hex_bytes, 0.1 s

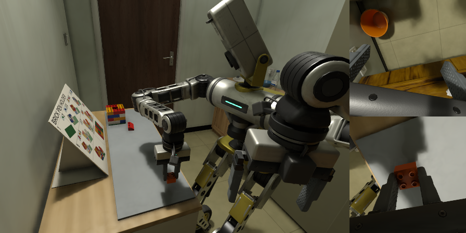R 15 469 495, 0 100 -1, -96 0 -28, 30. L 177 256 228, 0 100 0, 100 0 -10, 110. Base. Camera 1331, 3 43 90, 100 -6 0

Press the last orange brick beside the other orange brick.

6F08627B380C80C8A1FFF800800800800800800000800800800
